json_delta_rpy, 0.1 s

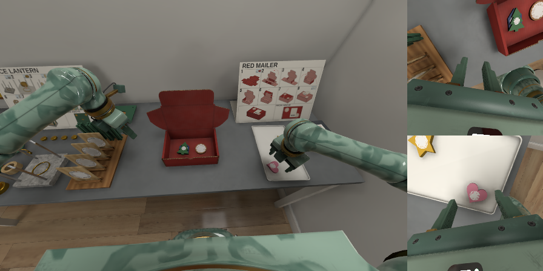R 387 -324 71, 10 -18 -98, -91 -42 -1, 76. L 472 250 181, 8 -13 -99, -58 -81 6, 30. Base. Head -3 53. Camera 157 -4 571, 60 -3 -80, -5 -100 0

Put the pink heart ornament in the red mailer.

{"right": {"position": {"x": -0.6, "y": -0.1, "z": -4.8}, "rotation": {"roll": 0.0, "pitch": 0.2, "yaw": -0.1}}}
